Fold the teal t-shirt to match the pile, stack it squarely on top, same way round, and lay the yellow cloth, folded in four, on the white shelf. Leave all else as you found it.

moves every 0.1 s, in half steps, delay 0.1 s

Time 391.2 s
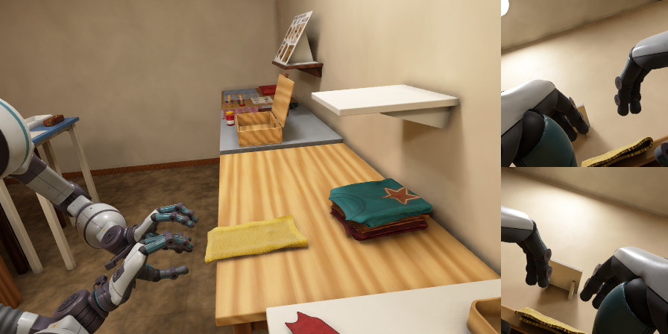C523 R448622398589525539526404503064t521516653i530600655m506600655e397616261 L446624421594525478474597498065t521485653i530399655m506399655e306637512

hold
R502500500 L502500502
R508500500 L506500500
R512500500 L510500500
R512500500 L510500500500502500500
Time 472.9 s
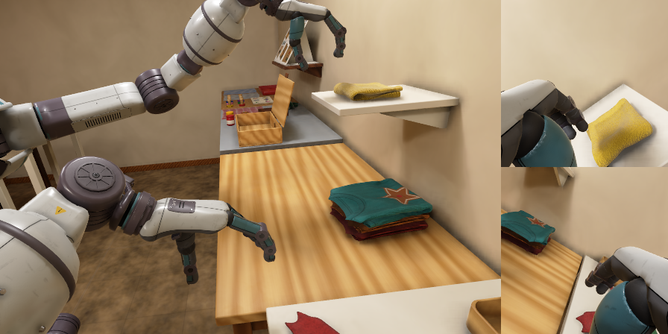C523 R482590355530595508595469508119t521486652i530630653m506631654e404566239 L545517463527596500404527499074t522489653i530395655m506395655e419536500

L492490516
L492490514500502504500
hold
hold
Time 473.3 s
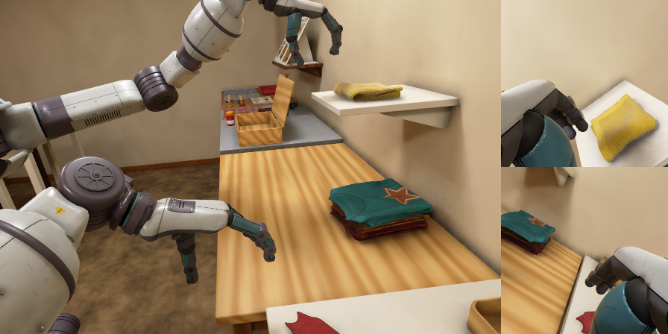C523 R482590355530595508595469508119t521486652i530630653m506631654e404566239 L543515467524597500403524500074t522489653i530395655m506395655e418534501

hold
hold
L494500504
L486502508500500498500t500501500i500499500m500499500
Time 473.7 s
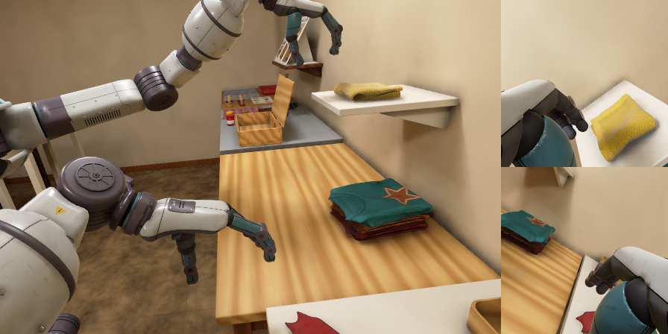C523 R482590355530595508595469508119t521486652i530630653m506631654e404566239 L543514467523597500403523500074t522489653i530395655m506395655e419534501

L480502510500502498500t500502500i500498500m500497500
L478502512t500501500i500499500m500499500
L478504510500502500500t500504500i500496500m500496500
L476508510500502500500t500501500i500499500m500499500
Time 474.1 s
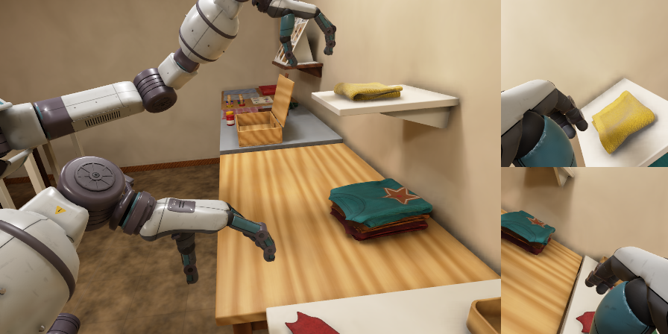C523 R482590355530595508595469508119t521486652i530630653m506631654e404566239 L539515469525597500403525501077t521490653i530393655m506393655e416536505

L472508512500504498500t500504500i500496500m500496500
L470508514t500501500i500499500m500499500
L468512514498502500500t500505500i500496500m500496500
L468516512498504500500t500501500i500499500m500499500e474514532
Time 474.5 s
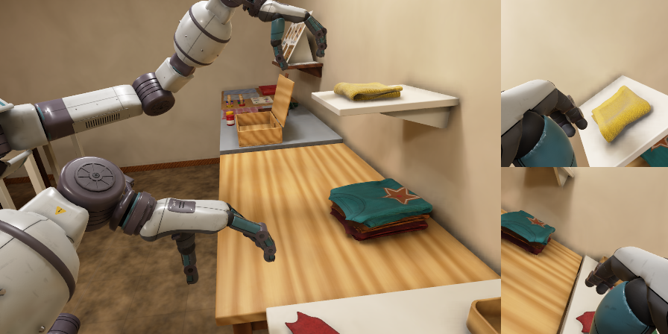C523 R482590355530595508595469508119t521486652i530630653m506631654e404566239 L533517471526597499403526503083t521493653i530390655m505390655e412539510

L466516514500504500500t500504500i500496500m500496500
L464516514500504498500t500501500i500499500m500499500
L464520512t500505500i500496500m500496500
L464520514500504500500t500502500i499499500m500499500
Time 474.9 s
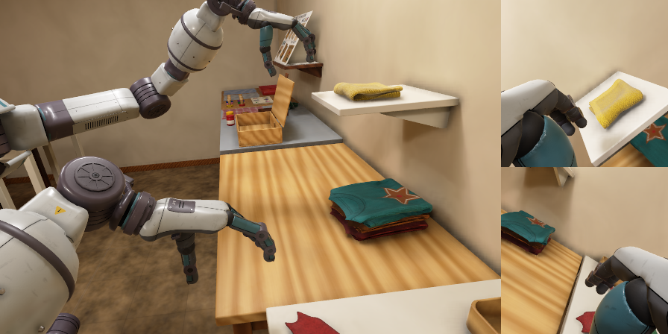C523 R482590355530595508595469508119t521486652i530630653m506631654e404566239 L525520474527596499404527506089t521497653i530387655m505387655e406544518

L462522512500504500500t500504500i499496500m500496500
L460522514500504500500t500501500i500499500m500498500
L458524514498504498500t500504500i500496500m500495500
L458526512498504498500t500501500i500499500m500498500
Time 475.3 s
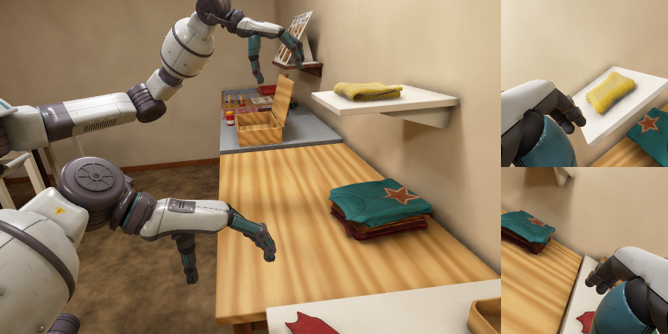C523 R482590355530595508595469508119t521486652i530630653m506631654e404566239 L517525477528596498404528508096t521500653i530384655m505384655e399549525

L460534512500504500500t500504500i500496500m500496500
L460538512500504498500t500502500i500498500m500499500
L460540512498504498500t500505500i500495500m500496500e448520536
L458544512498504498500t500501500i500499500m500499500
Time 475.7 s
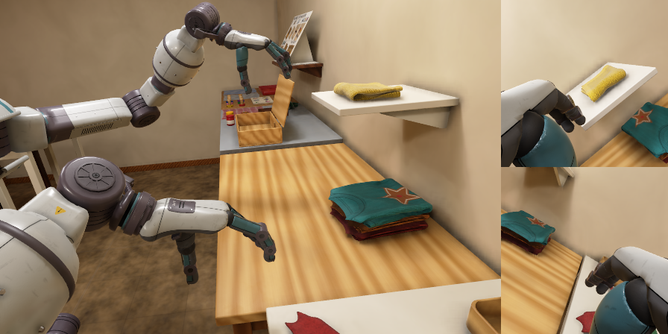C523 R482590355530595508595469508119t521486652i530630653m506631654e404566239 L509531479530595497405530511103t521504653i530380655m505380655e389555532

L460546510498506498500t500504500i500496500m500495500
L462548508t500506499m501493500
L462548510500504500500t500508499i500495500m501492500
L462548510500504498500i500495499
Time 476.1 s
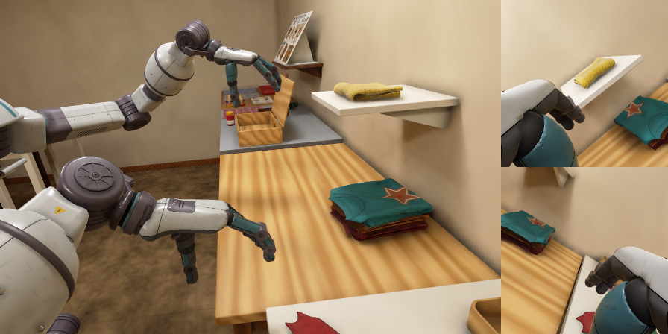C523 R482590355530595508595469508119t521486652i530630653m506631654e404566239 L499542482532595495406532514115t521510653i530375655m506374655e377560539

L464546508
L468546506498504500500
L470542506500504500500
L472540506500502500500
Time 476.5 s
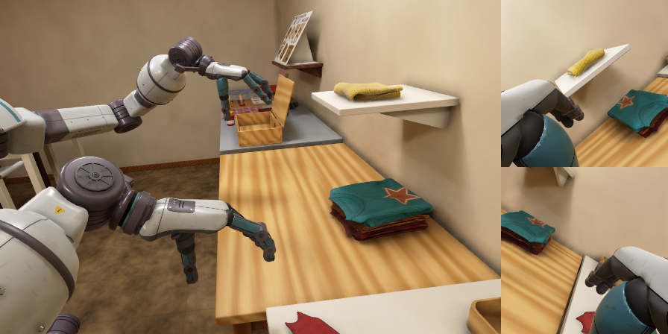C523 R482590355530595508595469508119t521486652i530630653m506631654e404566239 L492552483533594494407534516119t521514652i530371654m506370655e366563545

L474536506500502498500
L478532504e460498514
L488518502498502500500e478492508
L496506502
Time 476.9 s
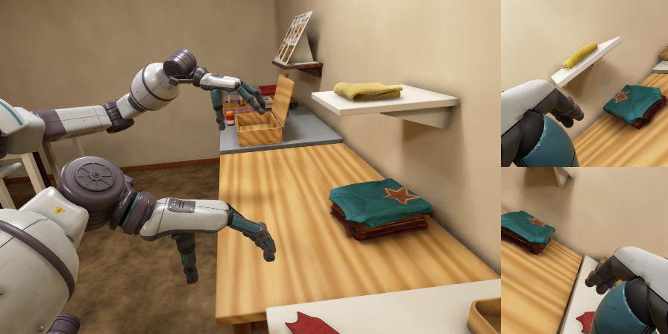C523 R482590355530595508595469508119t521486652i530630653m506631654e404566239 L487559484534594494408535517119t521514652i530371654m506370655e356564548

hold
hold
hold
hold
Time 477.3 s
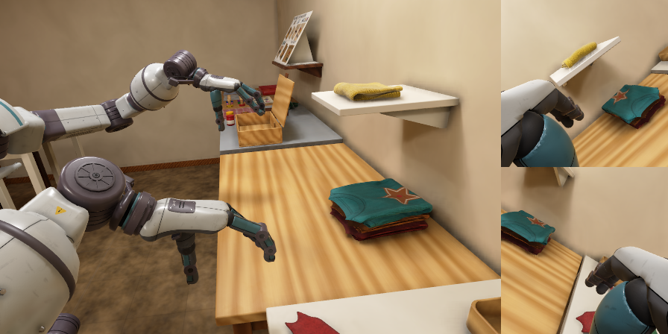C523 R482590355530595508595469508119t521486652i530630653m506631654e404566239 L486560484534594493408535518119t521514652i530371654m506370655e355563549

hold
hold
hold
hold
